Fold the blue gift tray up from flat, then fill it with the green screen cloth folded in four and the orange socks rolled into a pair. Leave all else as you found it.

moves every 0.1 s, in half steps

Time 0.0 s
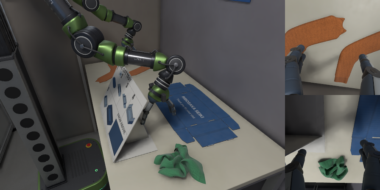C532 R513627411500600500590500544126t500425646i512574647m488574647e446549430 L469627593500600500410500457126t500575645i512426647m488426647e417527568

R498498501 L496496500
R498492501 L495490498e503488503
R498478501e504478500 L495478498e503476501
R498462501e504462500 L493462498e500464500
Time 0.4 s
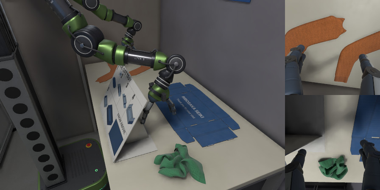C532 R513625411500600500590500544126t500425646i512574647m488574647e446549430 L469626593500600500410500456126t500575645i512426647m488426647e417526569

R496452501e504450500 L493450498e503450501
R496454500e504452500 L493452498e503450501
R496468500e504466500 L493466498e503462503
Le503478503
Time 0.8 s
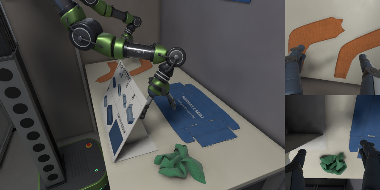C532 R513619411500600500590500544126t500425646i512574647m488574647e446542430 L469619593500600500410500456126t500575645i512426647m488426647e417520568

R498492501
hold
hold
hold
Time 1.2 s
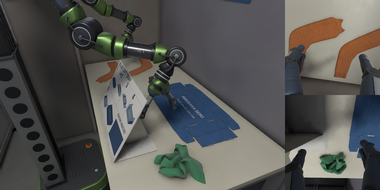C532 R513619411500600500590500544126t500425646i512574647m488574647e446541430 L469619593500600500410500456126t500575645i512426647m488426647e417519569

hold
hold
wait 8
R502498506499504498500t500503500i500497500m500497500 L492498496501500497500t500497500i500504500m500504500
R511500513501510497500t500511500i500489500m500489500 L488498492502500495500t500488500i500512500m500512500
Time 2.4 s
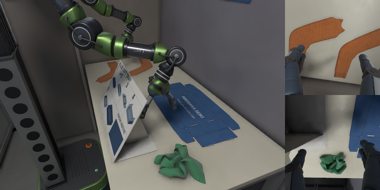C532 R513619411500600500590500543126t500426646i512573647m488573647e446541430 L469619593500600500410500456126t500574646i512427647m488427647e417520568

R527500526502518495500t500512500i500488500m500488500 L480500480505500490500t500488500i500512500m500512500
R542500538501528491500t500511499i500489499m500489499 L472500472506500487500t500489500i500511500m500511500
R552502549503536490500t500510499i500490499m500490499 L465502464507500485500t500489500i500511500m500511500
R558502553502540489500t500511500i500489500m500489500 L464502462508500482500t500489500i500511500m500511500
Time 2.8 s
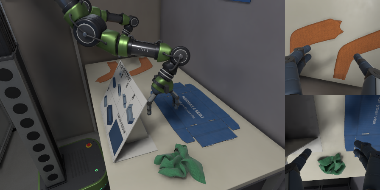C532 R518619415503600500594497534104t500439646i512560647m488560647e451538431 L467619591505600502410505457105t500562646i512440647m488440647e404534561

R560502557504542488500t500512500i500488500m500488500 L464504460510500481500t500489500i500511500m500511500
R558502557502542489500t500513500i500487500m500487500 L464504460509500479500t500489500i500511499m500511499
R545502562503542490500t500512500i500488500m500488500 L464504460509500479500t500489495i500511494m500511494
R526502569504542492500t500512500i500488500m500488500 L464504460508500480500t500489491i500512490m500512490
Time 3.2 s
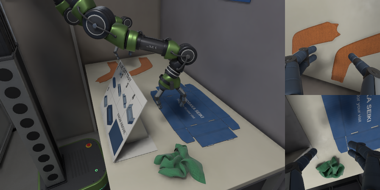C532 R529620424509600500599491510072t500455645i512544646m488544646e460532432 L461620584516598508411518457073t500546645i512456645m488456645e390544553

R498502580502542495500t500503500i500498500m500498500 L464504460508500482500t500487484i500513485m500513485
R473500587504542499500t500507500i500494500m500494500 L465504458508500482500t500488488i500511489m500511489
R454500594503542501500t500503500i500497500m500497500 L465504458508500482500t500496499i500500499m500500499
R442500596503544503500t500505500i500495500m500495500 L464504456507500485500t500493498i500504498m500504498
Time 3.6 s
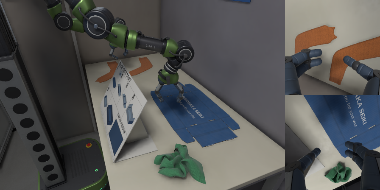C532 R529621435511599499599489490059t500462646i512538647m488538647e457534436 L457621578524596512413527458046t500532631i512470632m488470632e377550547

R441502599503544503500t500505499i500496499m500496499 L466502455506500487500t500498498i500503498m500503498
R439502600504544505500t500515497i500489498m500489498 L467502452505500490500t500499496i500503497m500503497
R441502599504544505500t500503500i500497500m500497500 L469502452t500500498i500501499m500501499
R439502600504544505500t500497501i500501501m500501501 L468502450502500495500
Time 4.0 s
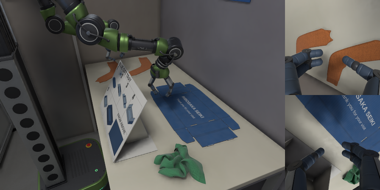C532 R520621450509600498594491467041t500472644i512530645m488530645e447541441 L452621571531594515415534459042t500530630i512471631m488471631e367552542

R438502598504544505500 L468502450502500495500
R438502598504544505500 L468502448
R440502597504542505500 L468502448502500495500
R440502597503542503500 L470502447
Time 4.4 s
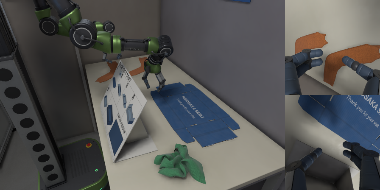C532 R510622468505600498582494443050t500466646i512533647m488533647e438545444 L447622562533593516416537460042t500530630i512471631m488471631e360554539

R440502597503542503500 L468502448502500495500
R438502598503544503500 L468502448
R441502599506544504500 L468500448502500495500
R441502599506544504500 L468502448500500496500
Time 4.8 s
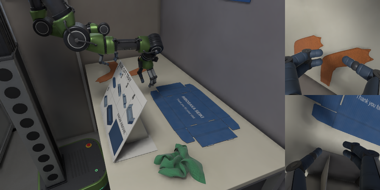C532 R501622483503600498567496426050t500466646i512533647m488533647e430548447 L442622554535592518417539460042t500530630i512471631m488471631e352554537

R442502596506544504500 L470502449502500495500
R444500591504540505500 L471502451500500496500
R453502573503534503500 L476502460500500496500
R465500554503524501500 L482500470
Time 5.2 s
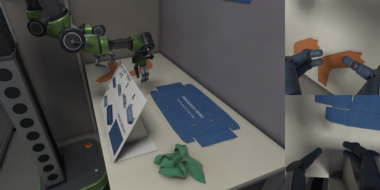C532 R493623497500600499549499413050t500466646i512533647m488533647e424550448 L438623547538591519418542460042t500530630i512471631m488471631e346554536

R478500532
hold
hold
hold
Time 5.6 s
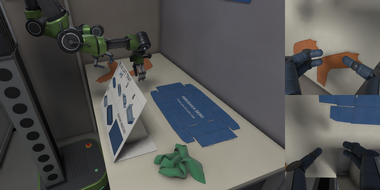C532 R490623501500600500544500410050t500466646i512533647m488533647e422551448 L437623545538591518419542460042t500530630i512471631m488471631e344554536

hold
L497498499
hold
R497498497
L495498498
hold
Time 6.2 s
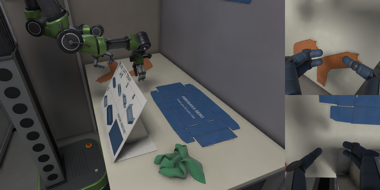C532 R490623501500600500544500410050t500466646i512533647m488533647e421551448 L437623545538591518419542460042t500530630i512471631m488471631e344554536

hold
L497498499
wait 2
B502498499
B506493498
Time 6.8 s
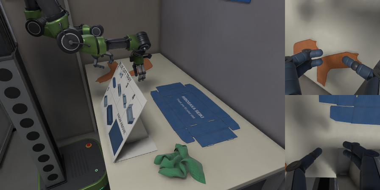C532 R490623501500600500544500410050t500466646i512533647m488533647e422551448 L437622544538591518419542460042t500530630i512471631m488471631e344554536

B514486496
B521477494
B529470491
B534463489
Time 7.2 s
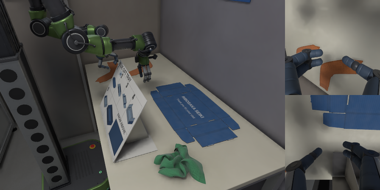C532 R498622497501600500543499410050t500466646i512533647m488533647e432551443 L445622541539590518418543461042t500530630i512471631m488471631e356554532

B540458487
B543453487
B546450486
B548448485
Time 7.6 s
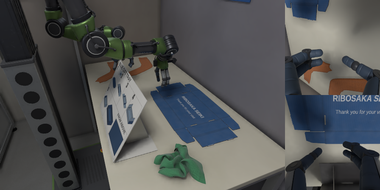C532 R526623480500600500539500408050t500466646i512533647m488533647e454551431 L475623526539591516417542465042t500530630i512471631m488471631e382554523

B549447484
B548448484
B546450485
B543453486
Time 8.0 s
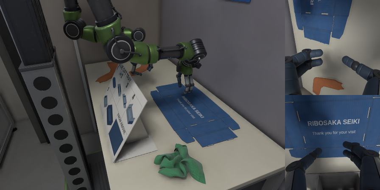C532 R553623461500600500535500406050t500466646i512533647m488533647e479551415 L504623510540591514415542469042t500530630i512471631m488471631e411554511

B540457488
B535463489
B529470491
B522477493
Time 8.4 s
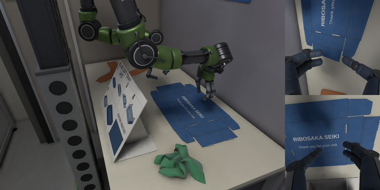C532 R573623447500600500532500405050t500466646i512533647m488533647e497551403 L525623497540591513414542471042t500530630i512471631m488471631e431554501

B515484496
B507492498
hold
hold
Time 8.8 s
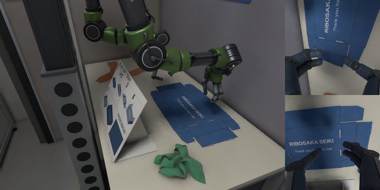C532 R578623443500600500531500405050t500466646i512533647m488533647e501551400 L531623493540591513414542472042t500530630i512471631m488471631e437554499

hold
hold
hold
hold
